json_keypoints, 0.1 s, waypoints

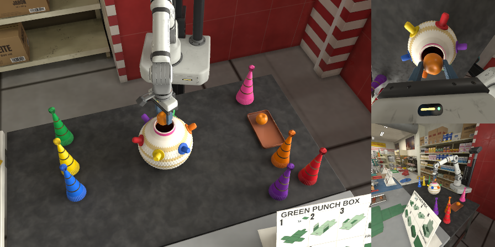R 584 48 258, 0 0 -100, -71 -70 -1, 50. Base. Camera 1399 169 1290, -61 -3 -79, -7 100 1
{"arm": {"points": [583.3, 47.2, 377.8, 608.4, 72.2, 258.0, 559.0, 23.3, 257.6]}, "base": [0.0, 0.0, 0.000]}

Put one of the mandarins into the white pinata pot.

{"arm": {"points": [584.8, 49.5, 348.6, 608.2, 72.9, 228.8, 561.9, 27.1, 228.5]}}
